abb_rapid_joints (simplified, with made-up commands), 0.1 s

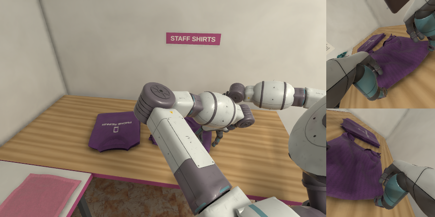R joints 131 43 -99 94 -98 41 -170, 877 -99 851, 13 3 -99, 71 69 11, 46, tips 21 25 153, 29 91 154, 6 92 154. L joints 145 15 -113 111 76 -102 144, 689 -6 848, 6 9 -99, -61 -79 -11, 46, tips 22 -25 153, 30 -92 154, 6 -91 154. Torso joints 276. Base. Camera -15 440 1573, 81 -24 -54, -29 -96 -2
T_ROB_R: MoveAbsJ [131.0,43.3,-99.3,93.7,-98.1,41.2,-169.8], v10, fine, tool0;
T_ROB_R: g_MoveTo 45.9;
T_ROB_R: Set_thumb [21.5,25.2,152.9];
T_ROB_R: Set_index [29.4,91.4,154.0];
T_ROB_R: Set_middle [5.9,91.6,154.1];
T_ROB_L: MoveAbsJ [145.1,15.2,-113.3,110.7,76.4,-102.5,143.9], v10, fine, tool0;
T_ROB_L: g_MoveTo 46.2;
T_ROB_L: Set_thumb [21.5,-24.8,153.2];
T_ROB_L: Set_index [29.9,-91.5,154.4];
T_ROB_L: Set_middle [6.0,-91.2,154.2];
Set_torso [275.9];
Set_base [0.0,0.0,0.0];

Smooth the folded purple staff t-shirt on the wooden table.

T_ROB_R: MoveAbsJ [130.3,43.5,-99.8,94.5,-100.9,40.1,-166.3], v100, fine, tool0;
T_ROB_R: g_MoveTo 46.3;
T_ROB_R: Set_thumb [21.6,24.9,152.9];
T_ROB_R: Set_index [29.4,91.6,154.1];
T_ROB_L: MoveAbsJ [144.9,14.8,-114.5,110.7,75.6,-101.7,144.8], v80, fine, tool0;
T_ROB_L: g_MoveTo 46.3;
T_ROB_L: Set_thumb [21.6,-24.7,153.2];
T_ROB_L: Set_index [29.9,-91.6,154.3];
T_ROB_L: Set_middle [6.0,-91.1,154.2];
Set_torso [274.2];
